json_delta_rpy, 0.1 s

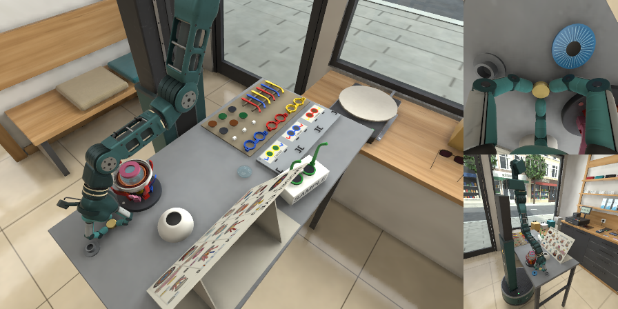R 68 -456 2, 0 0 -100, -17 99 0, 31, tips 0 -23 136, 21 12 136, -21 12 136. Base. Camera 579 -535 759, -40 52 -75, 78 62 1

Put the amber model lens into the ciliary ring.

{"arm": {"grip": 0.16, "thumb": {"thumb_x": 0.0, "thumb_y": 1.5, "thumb_z": 0.0}, "index": {"index_x": -1.0, "index_y": -0.6, "index_z": 0.0}, "middle": {"middle_x": 1.0, "middle_y": -0.6, "middle_z": 0.0}}}
